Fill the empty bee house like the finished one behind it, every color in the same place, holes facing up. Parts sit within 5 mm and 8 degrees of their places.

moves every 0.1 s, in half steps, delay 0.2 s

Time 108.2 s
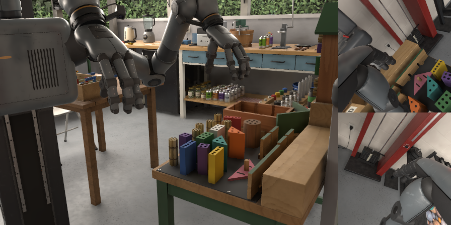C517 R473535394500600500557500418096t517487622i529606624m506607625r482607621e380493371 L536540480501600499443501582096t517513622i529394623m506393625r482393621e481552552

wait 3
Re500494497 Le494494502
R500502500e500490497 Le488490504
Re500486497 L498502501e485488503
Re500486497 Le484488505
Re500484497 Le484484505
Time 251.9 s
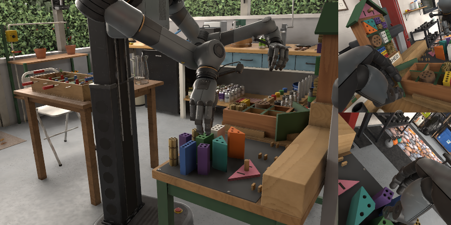C517 R520578458500600499460499408036t517521624i526573624m506573625r487540566e451489470 L609556592474585454481543588010t517466623i525440624m506440625r486440621e538533668

R500510500
hold
hold
hold
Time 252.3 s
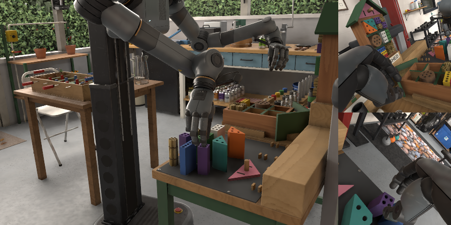C517 R519582457500600499460499408036t517521624i526573624m506573625r487540566e451491471 L609556592473585454481543588010t517466623i525440624m506440625r486440621e538533668

hold
R499514498
R499526498
R500530500
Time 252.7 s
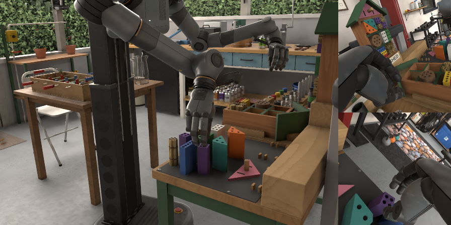C517 R519583457500600498460498408036t517521624i526573624m506573625r487540566e451491471 L609556592473585454481543588010t517466623i525440624m506440625r486440621e538533668

R501526502
R498516501
hold
hold
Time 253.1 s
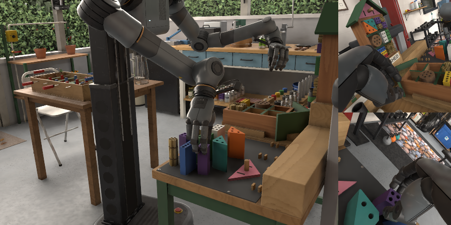C517 R519588457500600498460498408036t517521624i526573624m506573625r487540566e452494472 L609556592473585454481543588010t517466623i525440624m506440625r486440621e538533668

hold
Rt500505500i500496500m500494499
hold
Ri500496500m500495500
Rt500504500i500496500m500496500
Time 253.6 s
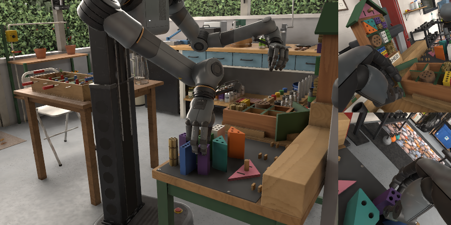C517 R519588457500600498460498408029t517524624i526570624m506568624r487540566e452494472 L609556592473585454481543588010t517466623i525440624m506440625r486440621e538533668

Rt500499500m500501500
Ri500496500
Rt500504499i500501500m500498499
Rt501506499i500501500m500496499r500500498
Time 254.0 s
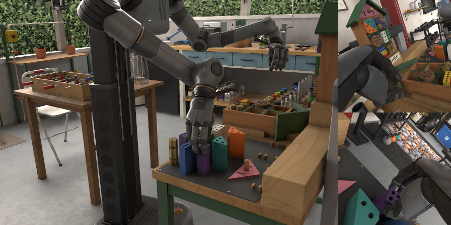C517 R519588457500600498460498408028t517523624i525567624m506568625r487540566e452494472 L609556592473585454481543588010t517466623i525440624m506440625r486440621e538533668

Rr500500497
Ri500499500m500498500r500500497
R500488500i500498500r500500497
R500468500t500504499r500501498
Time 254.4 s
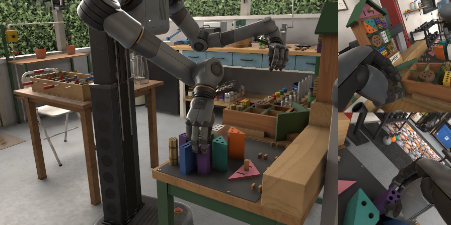C517 R519588457500600498460498408026t517525623i525569625m506567624r487540564e452494472 L609556592473585454481543588010t517466623i525440624m506440625r486440621e538533668

R500442500m500497499
R500416500
R506402505500498500500e482442493
R516406515e494448495
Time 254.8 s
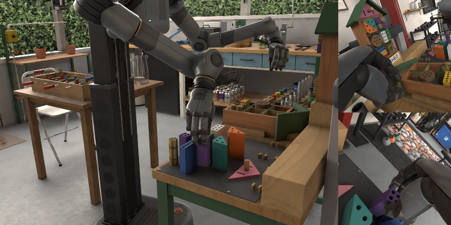C517 R519576457500600498460498408026t517526623i525568625m506567625r487541562e449488470 L609556592473585454481543588010t517466623i525440624m506440625r486440621e538533668

R532428534500490500500
R555462554500478500500
R565486564500470503500
R565498564500466503500
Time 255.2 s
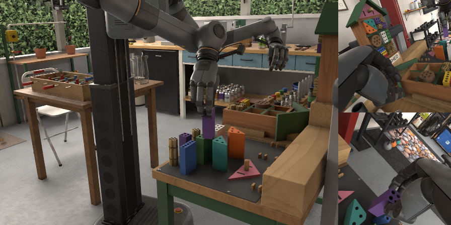C517 R526561464501600498469498405026t517526623i525568625m506567625r487541562e451482470 L609556592474585454481543588010t517466623i525440624m506440625r486440621e538534668

R561502559500464500500
R552502554502464499500
R548500552502464499500
R545502548499464498500e528510504
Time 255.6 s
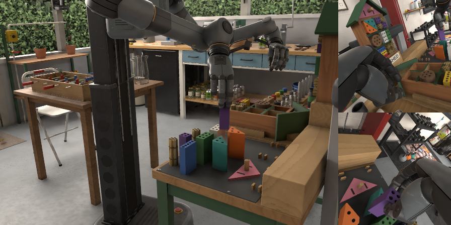C517 R541561478500600498498498400026t517525623i525568625m506567625r487541562e460488470 L609556592473585454481543588010t517466623i525440624m506440625r486440621e538534668

R547502547499464498500t499503499e528506504
R548500545500464500500
R546500546500464500500
R544500547502464499500
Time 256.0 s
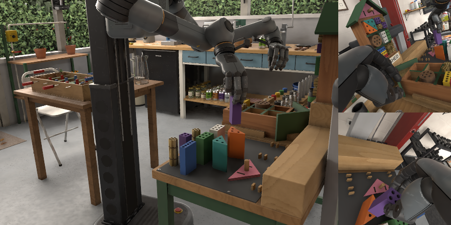C517 R551561489500600498525498403026t516525623i525568625m506567625r487541562e466491472 L609556592473585454481543588010t517466623i525440624m506440625r486440621e538533668

R544502547502464499500
R547500547500464500500
R548500549500466500500e534506510
R551500552502464499500e534502510
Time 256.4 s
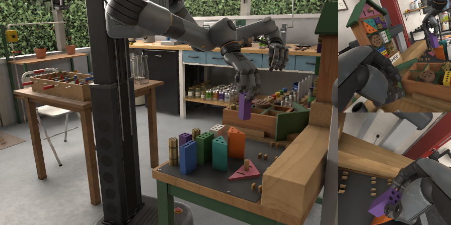C517 R561562499500600498550498414026t516525623i525568625m506567625r487541562e472493474 L609556592474585454481543588010t517466623i525440624m506440625r486440621e538533668

R553500555502464499500e539504513
R557502560500464500500e545506517
R562502564500468500500
R569500571502472499500
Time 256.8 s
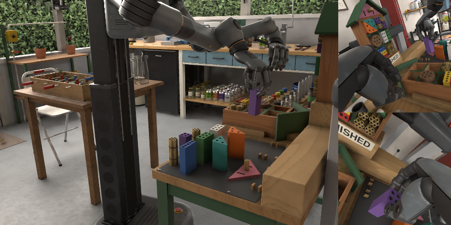C517 R573562512501600498572498430026t516525623i525568625m506567625r487541562e481494477 L609556592474585454481543588010t517466623i525440624m506440625r486440621e538533668

R563506563502480499500 L500500500
R547518547t501504500
R526520528
R508510511
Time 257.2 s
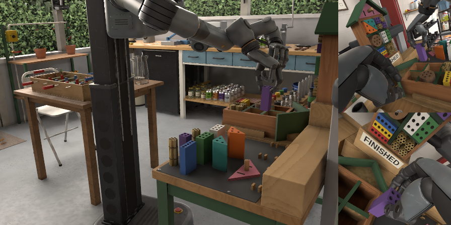C517 R585565524500600499579499439026t517525623i525568625m506567625r487541562e493498484 L609556592473585454481543588010t517466623i525440624m506440625r486440621e538533668

hold
hold
hold
R500504500499494498500
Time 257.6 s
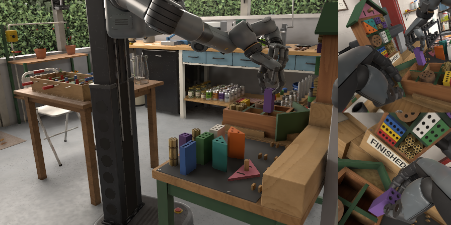C517 R586565525501600499579499439026t517525624i525568625m506567625r487541562e495500485 L609556592474585454481543588010t517466623i525440624m506440625r486440621e538533668

R499510498499488496500e492496493
R498512497499492496500
R499512498
R500514500
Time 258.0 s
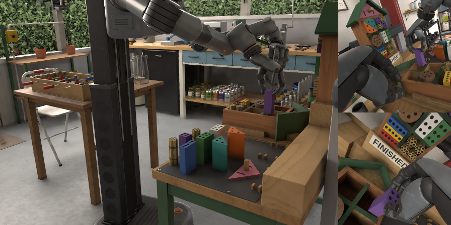C517 R586567524503600499582496443026t517525624i525568625m506567625r487541562e493499484 L609556592473585454481543588010t517466623i525440624m506440625r486440621e538533668

R501516502
R498526501 L501500502
R496540501
R496552498
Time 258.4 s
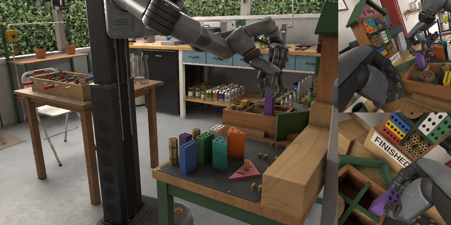C517 R586572525503600499582496443026t517525624i525568625m506567625r487541562e493502485 L609556592473584454481543588010t517466623i525440624m506440625r486440621e538533668

R497556500500498500500e502522513
R499546498e503514510
R500528500
R498514501
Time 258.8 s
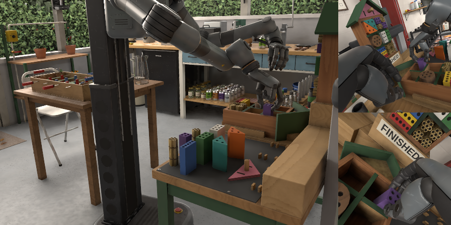C517 R585582524503600499583497444026t517525624i525568625m506567625r487541562e493506488 L609556592474585454481543588010t517466623i525440624m506440625r486440621e538533668

hold
hold
hold
Rt500502500i500499500m500499500
Rt499500500i500499500m500499500
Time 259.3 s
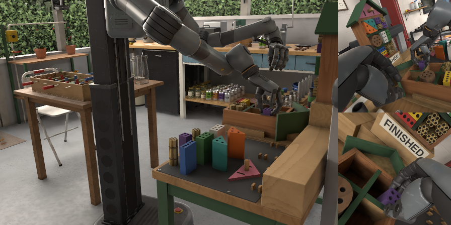C517 R585584525503600499583497444026t517525624i525568625m506567625r487541562e493507488 L609556592473585454481543588010t517466623i525440624m506440625r486440621e538533668

Rt500499500i500501500m500501500
Rt500498500i500502500m500502500
Rt500498500i500503500m500503500
Rt500497500i500503500m500503500
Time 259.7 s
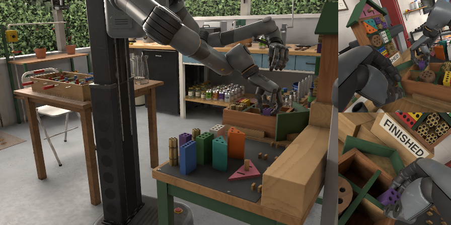C517 R585584525503600499583497444029t517523624i525569625m506568625r487541562e493507488 L609556592473585454481543588010t517466623i525440624m506440625r486440621e538533668

Ri500503500m500504500r500499502
Rr500499504
hold
Rr500500503
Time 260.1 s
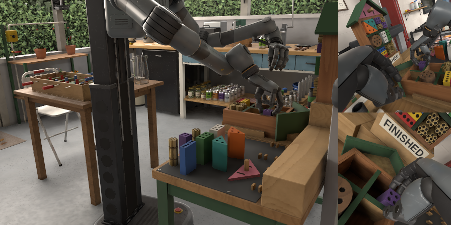C517 R585584525503600499583497444035t517521624i526572625m506572625r487540564e493507488 L609556592473585454481543588010t517466623i525440624m506440625r486440621e538533668

R500498500
R500496500
R498482497
R491456492
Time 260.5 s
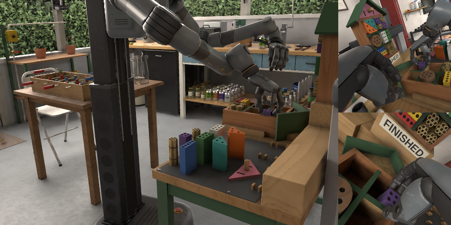C517 R585584525503600499583497444036t517521624i526573625m506573625r487540567e493507488 L609556592473585454481543588010t517466623i525440624m506440625r486440621e538533668

R469450475
R440470452e444468454
R420490435501502502500e426466450
R414498429e418468456
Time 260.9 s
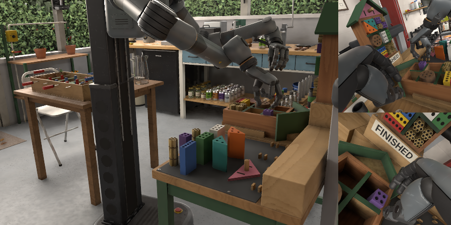C517 R579576519503600498583496444036t517521624i526573625m506573625r487540567e486501481 L610556593473584453481543588010t517466623i525440624m506440625r486440621e538533668

R416500430e413466462
R418500432500502500500e413462469 L500500500
R416502433e416458477
R417502434500502503500 L498500501
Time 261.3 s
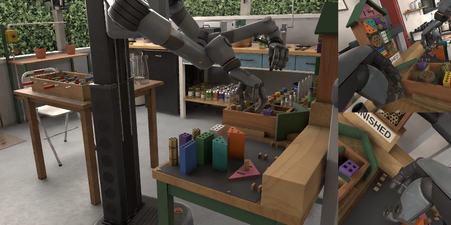C517 R560575503503600499582497443036t517521624i526573625m506573625r487540567e467494472 L609556592473584454481543588010t517466623i525440624m506440625r486440621e538533668

R418500432
R418500429501502502500
R416500430
R416500433
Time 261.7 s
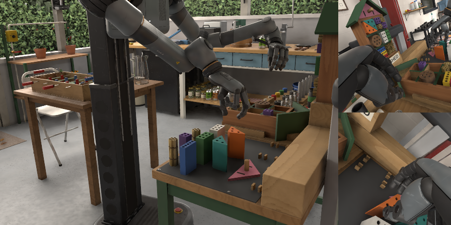C517 R540575486502600499581498442036t517521624i526573625m506573625r487540567e449483470 L609556592473584454481543588010t517466623i525440624m506440625r486440621e538534668

R418500432500502500500
R418500432
R416502430501502502500
R416506430
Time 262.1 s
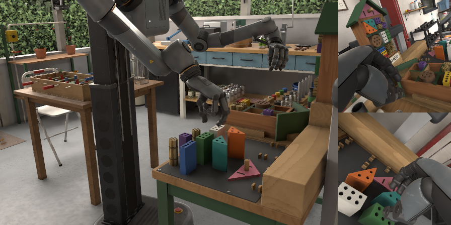C517 R521575471502600499581497441036t517521624i526573625m506573625r487540567e435471472 L609556592473584454481543588010t517466623i525440624m506440625r486440621e538534668

R431518444
R457536465
R480538483 L502500499
L503500500
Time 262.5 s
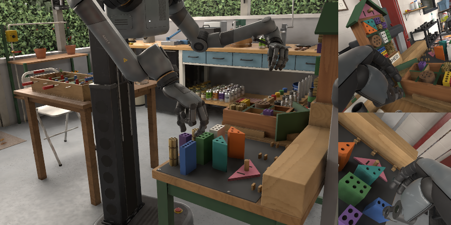C517 R509579461502600499581498441036t517521624i526573625m506573625r487540567e430465475 L609556592474584454481543588010t517466623i525440624m506440625r486440621e538534668

R503504500 L501500502
R501498502 L498500501
R498498501
R500508500498502501500t500502500i500498500m500498500
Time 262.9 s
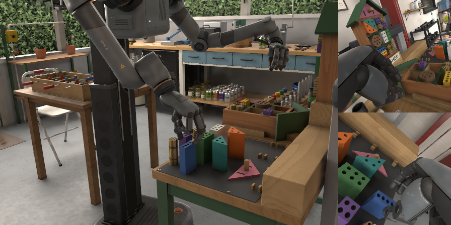C517 R509582460501600499581498441036t517521624i526573625m506573625r487540567e430467474 L609556592473585454481543588010t517466623i525440624m506440625r486440621e538534668

R500522500t500505499i500497499m500497499r500500499
R501528502500502500500t500503500i500497500m500497500r500499500
R501528502t500502500m500499500r500499500e512518493
R500520500t500503500i500498500m500499500r500500498 L500500500
